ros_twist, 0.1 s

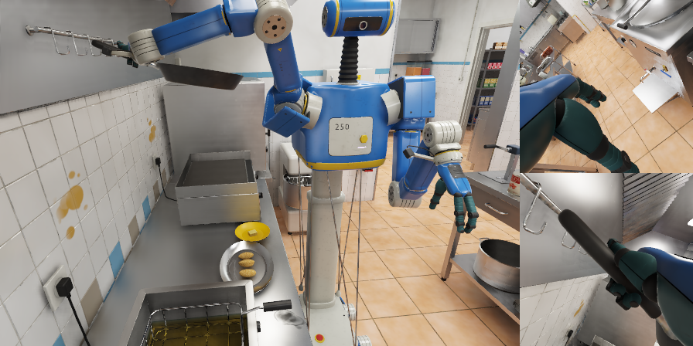R 97 -729 776, -57 -48 -67, -74 -5 67, 0, tips 55 102 76, 22 39 74, 6 34 66. L 467 139 401, 0 0 -100, -100 0 0, 96, tips 15 12 123, 21 -106 124, 4 -106 125. Base. Camera 1085 -393 793, -93 6 -37, 8 100 -2

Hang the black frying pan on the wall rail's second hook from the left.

right_twist: {linear: {x: -0.015, y: 0.007, z: 0.052}, angular: {x: -0.03, y: 0.02, z: -0.16}}
right_gripper: {position: 0.000}
right_thumb: {thumb_x: 0.000, thumb_y: 0.000, thumb_z: 0.000}
right_index: {index_x: 0.000, index_y: 0.000, index_z: 0.000}
right_middle: {middle_x: 0.000, middle_y: 0.000, middle_z: 0.000}
left_twist: {linear: {x: 0.000, y: 0.000, z: 0.000}, angular: {x: 0.00, y: 0.00, z: 0.00}}
left_gripper: {position: 0.096}
left_thumb: {thumb_x: 0.000, thumb_y: 0.000, thumb_z: 0.000}
left_index: {index_x: 0.000, index_y: 0.000, index_z: 0.000}
left_middle: {middle_x: 0.000, middle_y: 0.000, middle_z: 0.000}
cmd_vel: {linear: {x: 0.000, y: 0.000}, angular: {z: 0.00}}
